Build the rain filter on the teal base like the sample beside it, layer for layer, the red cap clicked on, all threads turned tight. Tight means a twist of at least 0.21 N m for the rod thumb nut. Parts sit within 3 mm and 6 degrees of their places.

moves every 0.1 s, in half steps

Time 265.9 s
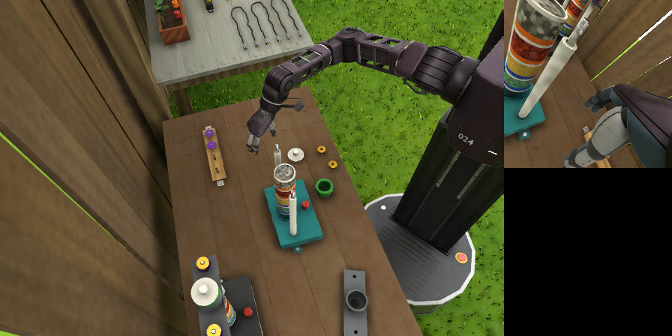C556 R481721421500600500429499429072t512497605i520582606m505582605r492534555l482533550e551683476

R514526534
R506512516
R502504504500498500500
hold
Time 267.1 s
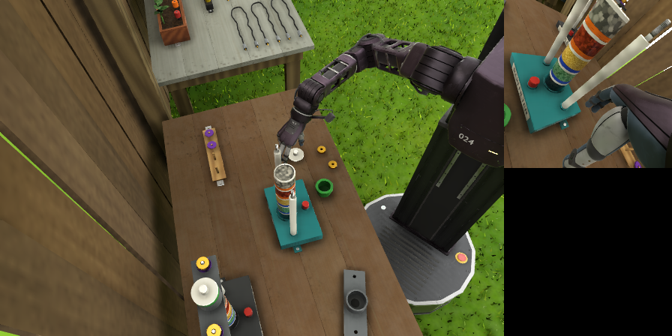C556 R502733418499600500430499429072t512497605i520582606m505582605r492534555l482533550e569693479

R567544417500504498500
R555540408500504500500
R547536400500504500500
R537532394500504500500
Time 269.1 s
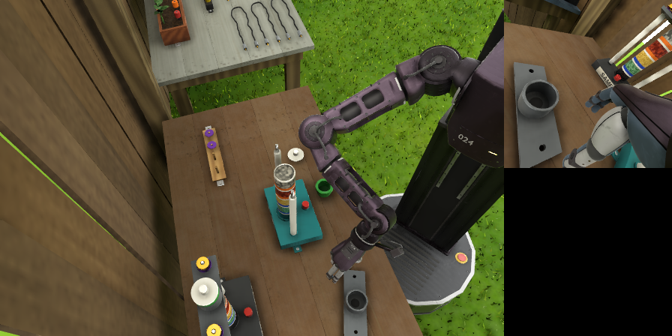C556 R532750329500600500417500445072t512497605i520582606m505582605r492534555l482533550e519686395

R533508406500508500500e535484392
R525512434500506500500e531486422
R516512462500504500500e522488450
R508508484e510494478
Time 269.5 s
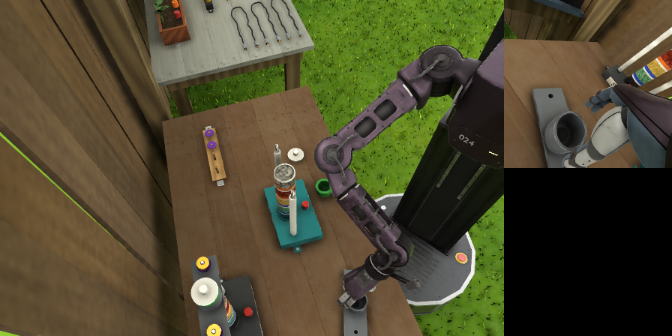C556 R537752312500600500414500450072t512497605i520582606m505582605r492534555l482533550e525683377

hold
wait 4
R504500500
hold
R504498500
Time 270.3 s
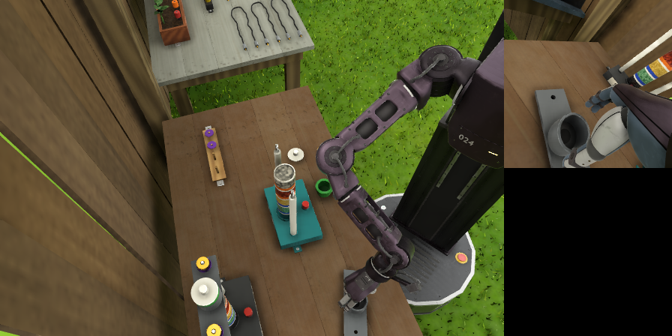C556 R538753311500600500413500450072t512497605i520582606m505582605r492534555l482533550e525683376

hold
hold
R502520502e504502494
R502538502e510504486
R502536500e510508490
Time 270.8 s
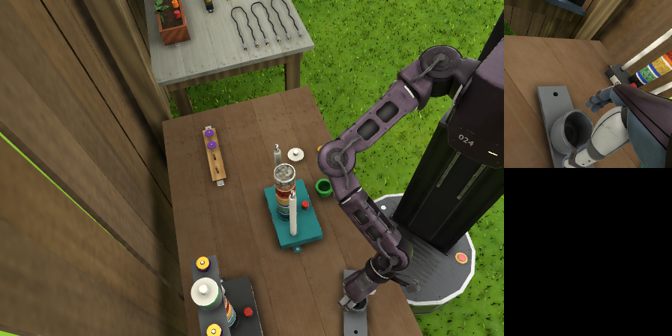C556 R538757311500600500413500450072t512497605i520582606m505582605r492534555l482533550e526683375

R502522500e506506496
R502512500
R502506500
R502502500
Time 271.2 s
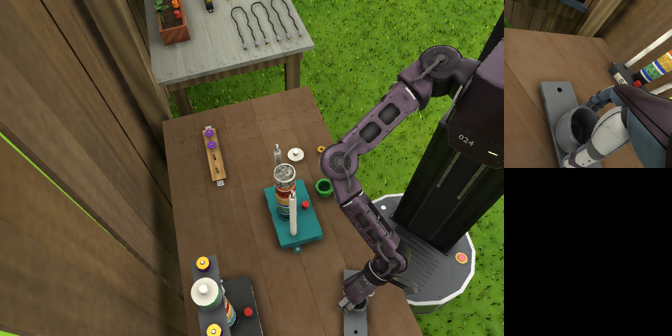C556 R538761311500600500413500450072t512497605i520582606m505582605r492534555l482533550e527685374

hold
hold
Rt500504500i500496500m500495500
hold
Rt500504500m500495500
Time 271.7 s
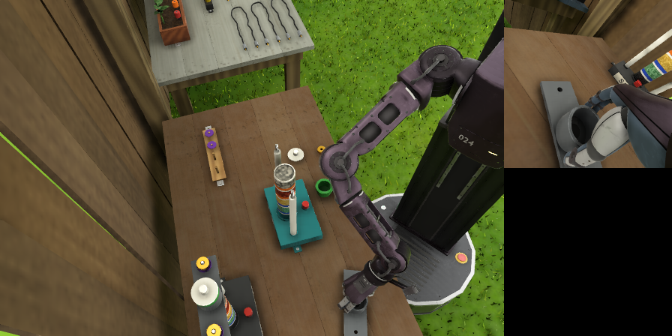C556 R538761311500600500413500450065t512500605i520578606m505577605r492534555l482533550e527685374

Rt500503500i500497500m500495500
Rt500504500i500497500m500495500
Ri500497500m500495500
Rt500503500i500497500m500495500
Rt500503500i500497500m500499500
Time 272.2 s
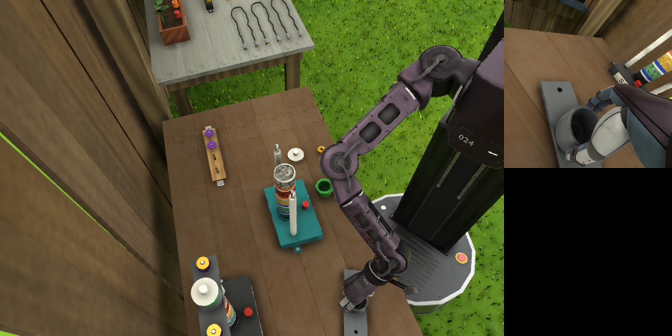C556 R538761311500600500413500450056t512504605i519574606m505571606r492534555l482533550e527685374

Rt500499500i500497500m500501500
Ri500497500
Ri500497500
Ri500501500m500499500
Rt500507500i500498500m500496499l500500499
Rt501515500i500495500m500493499r500500497l500500498
Rt501519499i500492500m500491499
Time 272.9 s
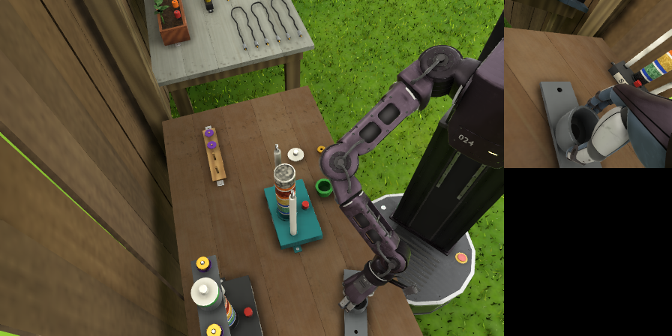C556 R538761311500600500413500450053t512505605i520571606m505571605r492534555l482533549e527685374

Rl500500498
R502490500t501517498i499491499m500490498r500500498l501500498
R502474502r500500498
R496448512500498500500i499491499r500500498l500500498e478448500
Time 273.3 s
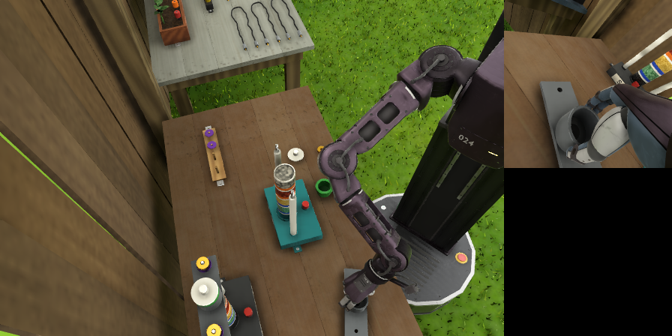C556 R537757311500600500414500450052t513506605i520570605m505570605r492534551l483533547e527684375

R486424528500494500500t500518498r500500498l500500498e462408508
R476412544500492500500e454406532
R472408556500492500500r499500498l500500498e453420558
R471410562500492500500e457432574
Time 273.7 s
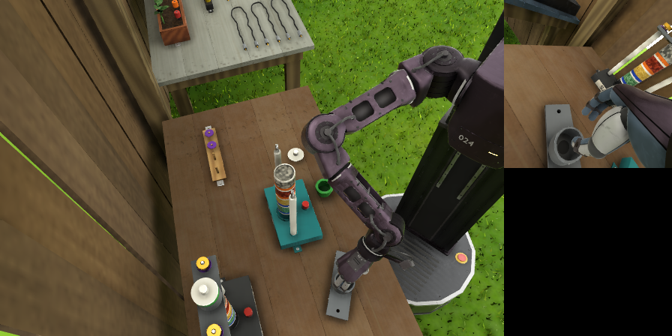C556 R532739321500600499416499445029t513521603i519563605m505562603r492534549l482533544e518666381

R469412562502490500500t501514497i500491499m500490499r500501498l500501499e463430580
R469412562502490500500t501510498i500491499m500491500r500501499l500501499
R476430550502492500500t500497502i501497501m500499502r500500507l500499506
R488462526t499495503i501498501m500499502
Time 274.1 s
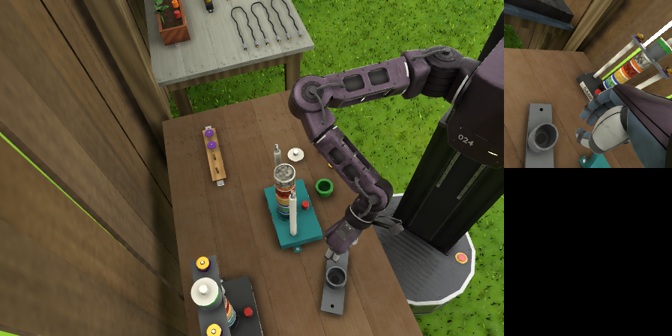C556 R526723332500600500420500440017t513527603i520556605m505556604r492534551l482533547e511653398

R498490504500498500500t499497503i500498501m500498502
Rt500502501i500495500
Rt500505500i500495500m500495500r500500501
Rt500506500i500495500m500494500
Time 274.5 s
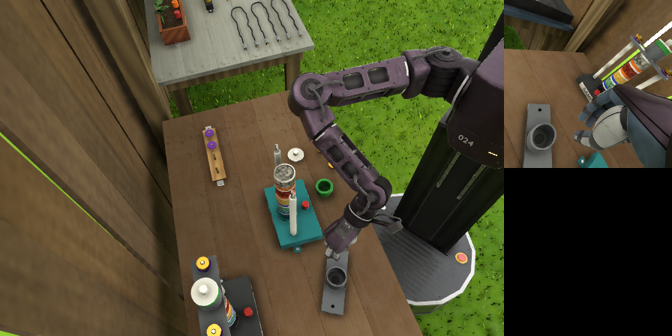C556 R526723332500600500420500440011t513528605i520551605m505552606r492534555l482532550e511652400

Rt500506500i500495500m500494500
Rt500505500i500495500m500494500
Rt500506500i500494500m500494500
R502494500t500490500i500509500m500510500
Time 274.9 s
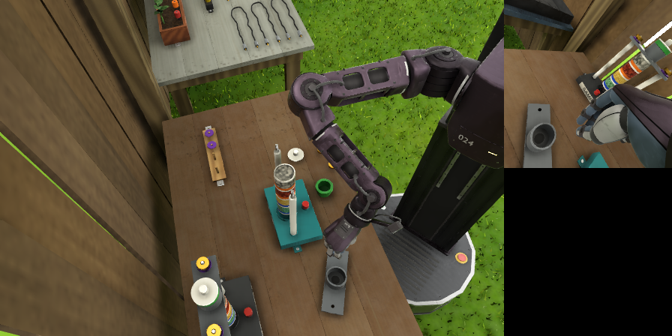C556 R526723332500600500420500440000t513534605i520546606m505545606r492534555l482532550e511652400

R502482500t500477499i500519500m500523499
R502486498500502500500t500465500i502533500m500530500
R504516494500504500500t500472499i500528499m500522500
R504554490500506500500i499517499m500516499
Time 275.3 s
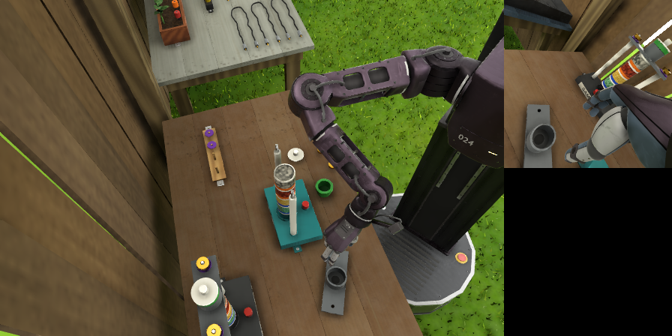C556 R526724331500600500419500441063t513501605i521578606m505575606r492534555l482532550e511652399

R502584486500510500500e508556468
R502602484500512500500e514564458
R504604482500512500500m500502500e518566458
R504594486500510502500e520564466
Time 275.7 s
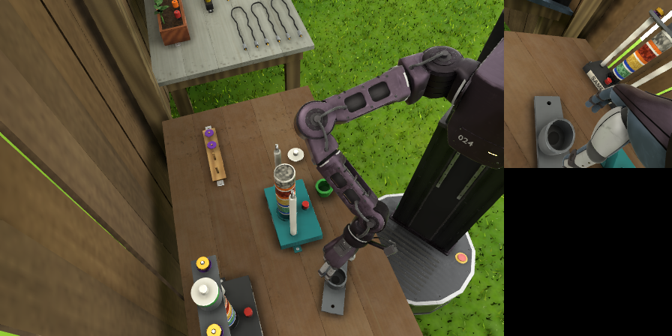C556 R526745328500600500415501448072t513497604i520582605m505582605r492534555l482532550e514665391

R502570492e516550480
R502542496500502500500e510530490
R502520500e504514496
hold
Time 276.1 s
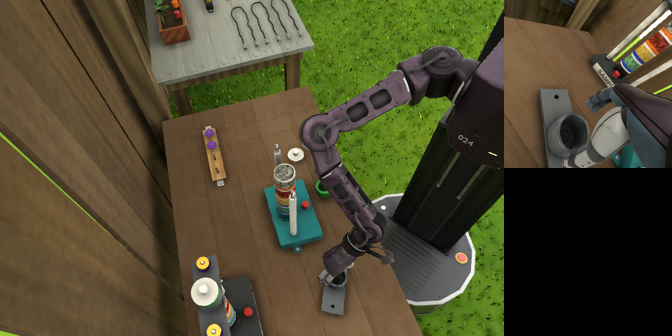C556 R526753327500600500414500450072t513497604i520582605m505582605r492534555l482532550e516672388

hold
hold
hold
R502518500
R502536500498502500500
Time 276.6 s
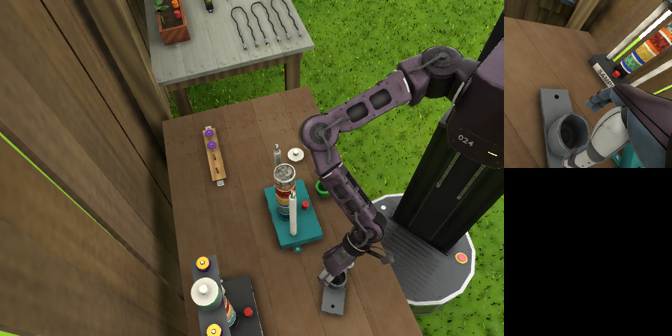C556 R526754327500600500414500449072t513497604i520582605m505582605r492534555l482532550e516673388

R502536500
R502524500
R502512500
R502506500
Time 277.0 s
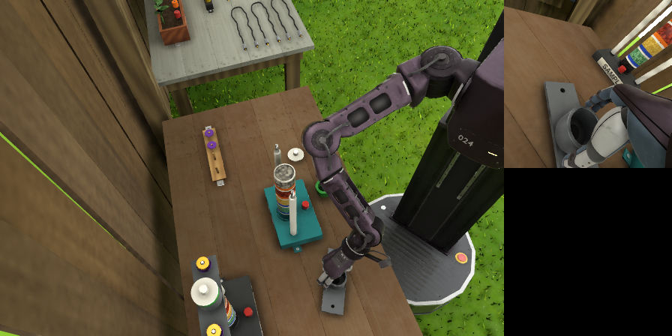C556 R526760327500600500413500450072t513497604i520582605m505582605r492534555l482532550e518678387

hold
hold
hold
Rt500506500i500495500m500495500
hold
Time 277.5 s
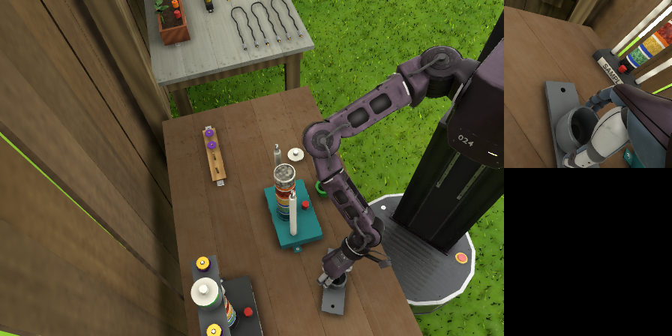C556 R526761327500600499413500450067t513500604i520579605m505580605r492534555l482532550e518678387

Rt500506500m500495500
Rt500506500i500496500m500495500
Rt500506500i500495500m500495500
Rt500501500m500495500
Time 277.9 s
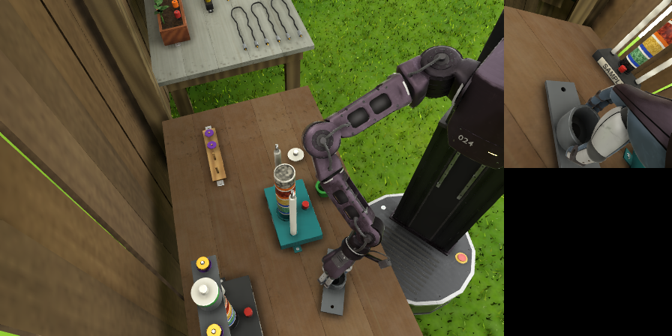C556 R526761327500600499413500450055t513506604i520574605m505574605r492534555l482532550e518678387

Ri500495500m500495500
Rt500504500i500499500m500499500
Rt500513500i500497500m500497500r500500499l501501499
Rt501520498i500495500m500495499r500500497l501500498
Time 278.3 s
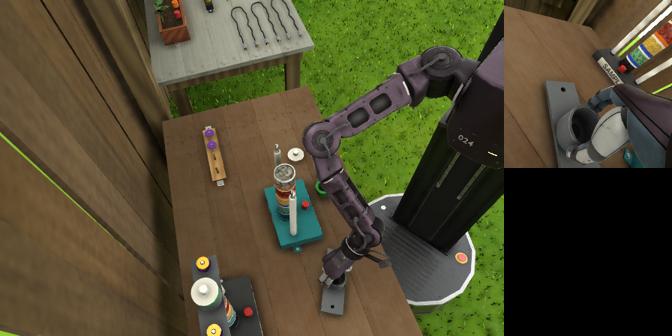C556 R526761327500600499413500450053t513507604i520573605m505572605r492534555l482533549e518678387

R502490500t501520498i499492500m500492499
R502474500t501520497i499490499m500490498l500500498e494478500
R496448502500496502500i499489499m500489498r500500498l501500498
R486422504500494500500r500500498
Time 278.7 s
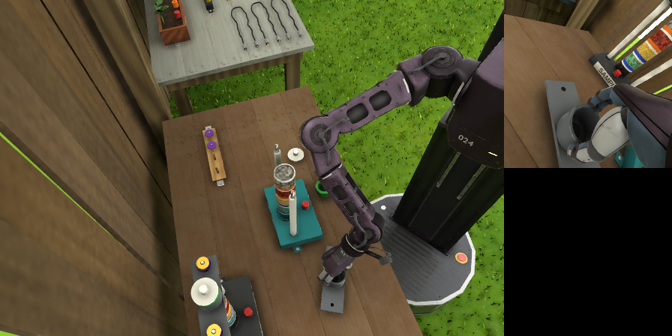C556 R525753328500600499414500449051t513508604i520572605m505572605r492534552l483533547e516674388

R476404506500490500500t501519498r500500498l500500498e476434534
R470396508502488500500e476424542
R468396508502486500500i499490500r500500498l500500498e480424548
R466396506500486500500
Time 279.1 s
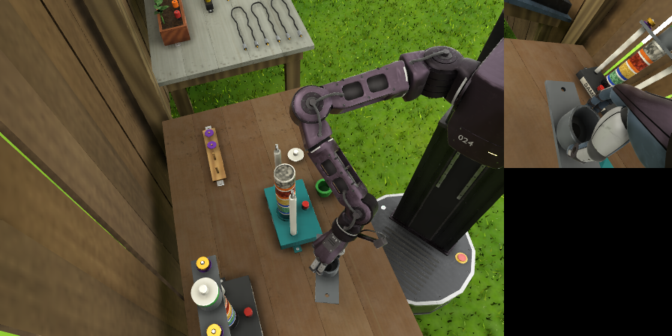C556 R518732329500600500419500441051t513508605i520572605m505572605r492534550l482533545e512659397

R466394506500488500500e492430548
R466394504500488500500r500501498l500501499e496432548
R468396504500488500500e500440546
R468394502500488502500e504444542
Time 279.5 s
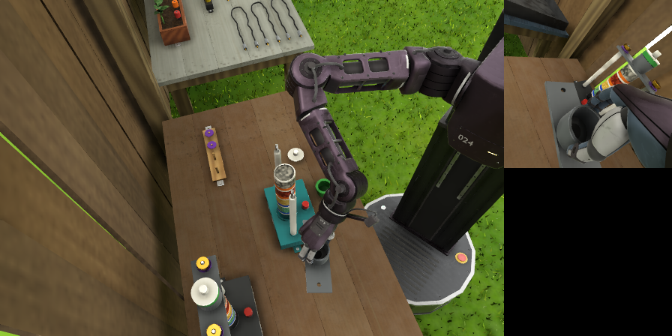C556 R511713330500600500424500435051t513508605i520572605m505572605r492534548l482534544e511645407

R468396504500488502500e506450542
R468396506500488500500e508456540
R470400514500488500500e508464544
R472410528500488500500e508474554
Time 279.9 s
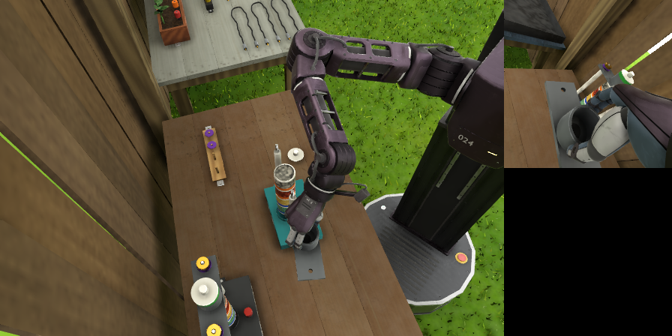C556 R503689333500600499431500428051t513508605i520572605m505572605r492535548l482534543e512636416

R478430550500488500500e509488566
R483452572500490500500e511504582
R485472590502490502500e513522596
R487486602502490502500e519536604
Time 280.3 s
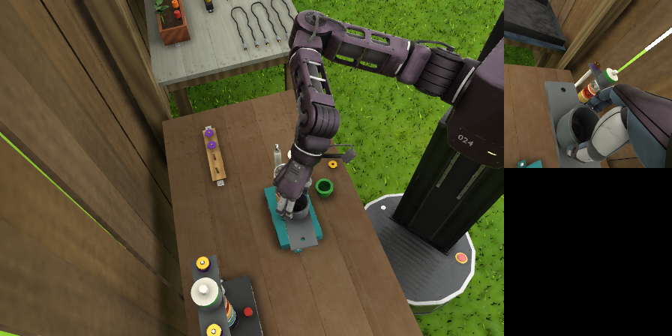C556 R499680349500600500437500423051t513508605i520572605m505572605r492535548l482534543e515636432

R487496608500492500500e527546606
R487502608500492500500
R485506606502492500500
R485512598502492500500
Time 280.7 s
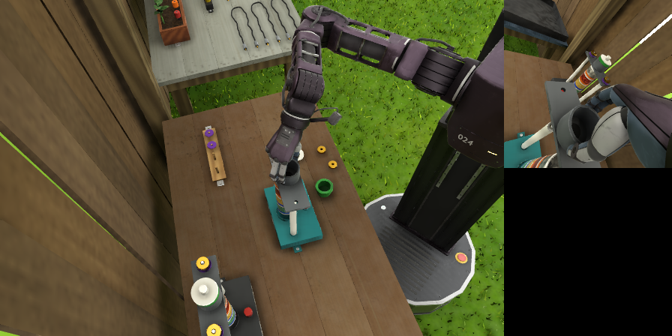C556 R496681372500600499442499419051t513508605i520572605m505572605r492535548l482534543e521647454

R489518578502494500500
R492522548
R496520524
hold
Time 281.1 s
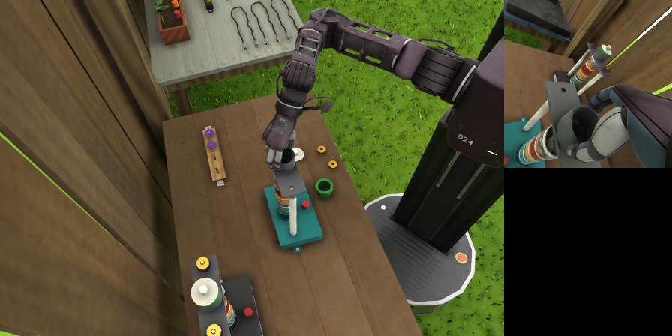C556 R494685381500600500443499418051t513508605i520572605m505572605r492535548l482534543e527655463

hold
hold
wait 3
R502498496
hold
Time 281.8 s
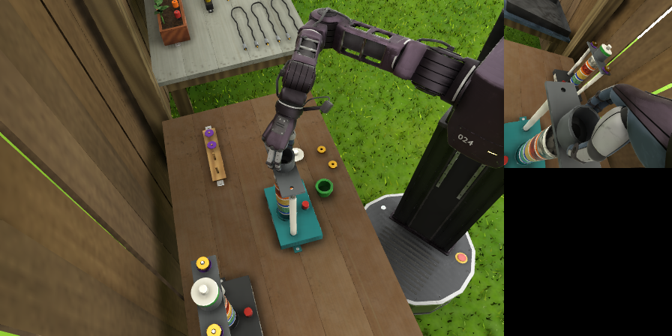C556 R494685381500600500443500418051t513508605i520572605m505572605r492535548l482534543e527655463

hold
hold
R502500500500500498500
R504500502498500496500
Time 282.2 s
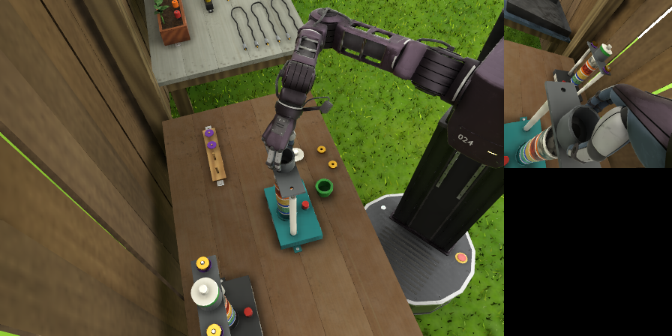C556 R494685381500600500443500418051t513508605i520572605m505572605r492535548l482534543e527655463

R504504502498500496500
R504506500
R502510498
R502510498
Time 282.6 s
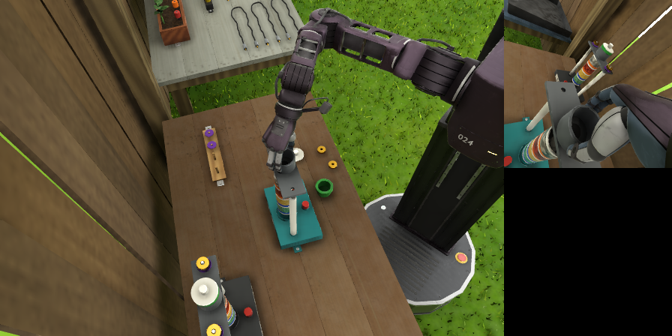C556 R494687381502600499443500418051t513508605i520572605m505572605r492535548l482534543e528656463

R502510498
R502510500
R502510500
R502510498
